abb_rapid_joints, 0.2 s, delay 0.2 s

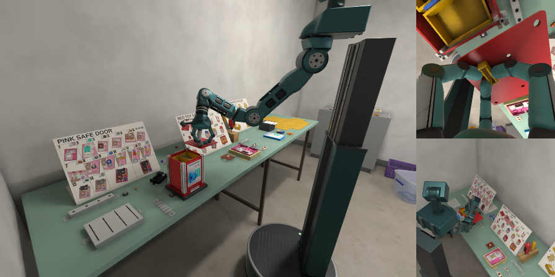R joints -14 36 82 43 -109 113, 526 180 195, -2 -1 -100, 15 -99 0, 15, tips 0 -14 135, 16 9 137, -12 7 135. Torso joints 757. Base. Camera 209 1000 559, 31 -88 -35, -94 -33 1
MoveAbsJ [-13.6,35.8,82.1,42.5,-108.9,113.3], vmax, fine, tool0;
g_MoveTo 14.8;
Set_thumb [0.0,-14.2,134.6];
Set_index [16.2,9.3,136.5];
Set_middle [-12.3,7.1,134.7];
Set_torso [757.3];
Set_base [0.0,0.0,0.0];

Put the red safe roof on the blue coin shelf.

MoveAbsJ [-22.8,50.6,55.8,39.2,-95.5,115.0], vmax, fine, tool0;
g_MoveTo 0.2;
Set_thumb [0.0,-10.8,132.3];
Set_index [6.3,3.6,129.9];
Set_middle [-6.9,4.4,130.4];
